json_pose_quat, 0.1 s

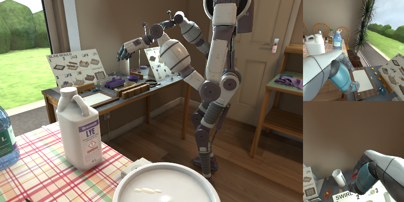R 597 -307 1133, 49 47 -73, 70 -72 1, 25, tips 22 26 153, 22 89 155, 9 54 93. L 544 368 1057, 63 -21 -74, -32 -95 -1, 24, tips 21 -27 153, 22 -89 155, 8 -54 93. Base. Camera -68 1443 1304, 34 -85 -40, -93 -37 1
{"right": {"position": [0.597, -0.307, 1.133], "rotation": [0.134, -0.862, -0.350, -0.341], "gripper": 0.025, "thumb": [0.022, 0.026, 0.153], "index": [0.022, 0.089, 0.155], "middle": [0.009, 0.054, 0.093]}, "left": {"position": [0.544, 0.368, 1.057], "rotation": [0.056, 0.921, -0.153, 0.353], "gripper": 0.024, "thumb": [0.021, -0.027, 0.153], "index": [0.022, -0.089, 0.155], "middle": [0.008, -0.054, 0.093]}, "base": [0.000, 0.000, 0.000]}

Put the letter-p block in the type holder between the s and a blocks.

{"right": {"position": [0.598, -0.307, 1.132]}, "left": {"gripper": 0.025}, "base": [-0.003, -0.032, 0.011]}
